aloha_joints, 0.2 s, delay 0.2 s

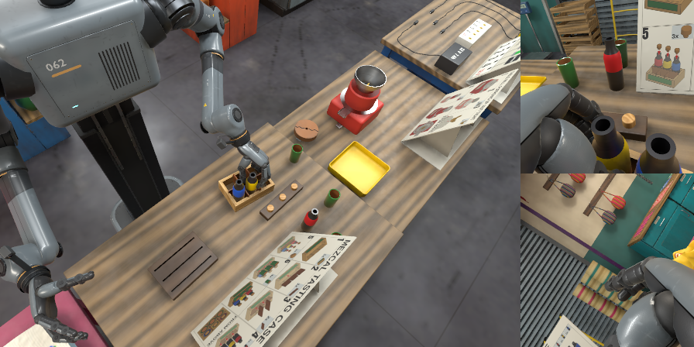R joints -30 12 1 101 -32 33 138, 459 -284 218, 60 79 14, 80 -60 0, 96, tips 17 -13 122, 29 106 123, 6 107 125, -18 107 121. L joints -33 45 -28 126 -22 -47 104, 385 255 85, 27 -34 -90, -77 -64 0, 30, tips 17 -22 123, 26 -70 125, 6 -69 125, -14 -42 56. Torso joints 817. Camera 748 -98 979, -35 38 -86, 63 78 8
[-0.577, 0.779, -0.481, 2.198, -0.376, -0.828, 1.816, 0.32, 0.017, -0.022, 0.123, 0.026, -0.070, 0.125, 0.006, -0.069, 0.125, -0.014, -0.042, 0.056, -0.522, 0.217, 0.019, 1.764, -0.554, 0.580, 2.411, 1.00, 0.017, -0.013, 0.122, 0.029, 0.106, 0.123, 0.006, 0.107, 0.125, -0.018, 0.107, 0.121, 0.817]

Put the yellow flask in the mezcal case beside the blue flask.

[-0.578, 0.777, -0.481, 2.197, -0.377, -0.827, 1.817, 0.35, 0.016, -0.020, 0.123, 0.026, -0.072, 0.125, 0.006, -0.071, 0.125, -0.013, -0.042, 0.057, -0.522, 0.216, 0.018, 1.764, -0.554, 0.580, 2.411, 1.00, 0.017, -0.013, 0.122, 0.029, 0.106, 0.124, 0.006, 0.107, 0.125, -0.018, 0.107, 0.121, 0.817]
